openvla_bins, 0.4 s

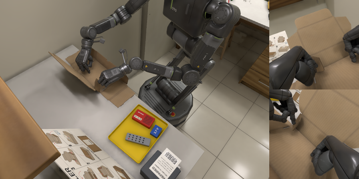R -275 -111 1086, 9 72 68, -43 65 -63, 0, tips 21 44 80, 17 51 125, 6 43 74, -10 40 66, -22 39 60. L -188 -40 995, -62 51 60, 63 -13 77, 0, tips 21 -44 81, 17 -49 125, 6 -43 74, -10 -40 66, -22 -39 60. Base. Camera 1664, 1 -58 -81

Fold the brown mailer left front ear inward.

128 128 128 128 128 128 0 128 128 128 128 128 128 128 128 128 128 128 128 128 128 128 172 140 105 138 150 147 0 128 128 128 128 129 128 128 128 128 128 128 128 128 128 128 128 128 128
